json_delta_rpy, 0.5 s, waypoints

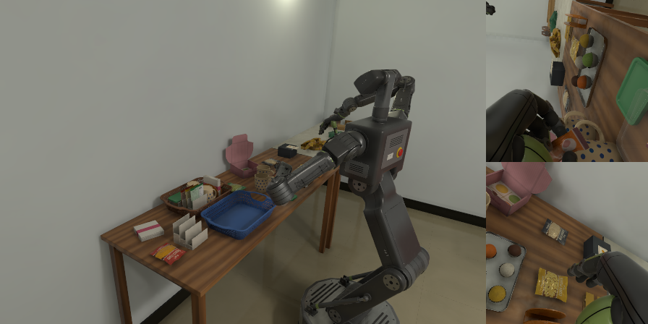R 432 -268 315, 0 0 -100, 100 0 0, 96, tips 15 -12 123, 21 106 124, 4 106 125, -13 107 122, -28 104 102. L 454 145 132, 70 -3 -71, -13 98 -17, 4, tips 18 -32 107, 18 -58 108, 6 -45 65, -10 -42 58, -21 -41 52. Base. Camera -585 1319 830, 70 -62 -36, -66 -75 2

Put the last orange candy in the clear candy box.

{"right": {"position": {"x": 1.5, "y": -0.7, "z": -0.7}}, "left": {"position": {"x": -2.5, "y": 8.7, "z": -9.9}, "rotation": {"roll": -0.5, "pitch": -3.0, "yaw": 0.5}, "grip": 0.01, "thumb": {"thumb_x": 0.1, "thumb_y": -2.6, "thumb_z": -1.8}, "index": {"index_x": 0.5, "index_y": 3.7, "index_z": -1.4}, "ring": {"ring_x": 0.7, "ring_y": 0.6, "ring_z": 0.4}, "little": {"little_x": 0.4, "little_y": 0.0, "little_z": -0.1}}, "base": {"forward": 0.1, "left": 0.1, "turn_left": 0.0}}
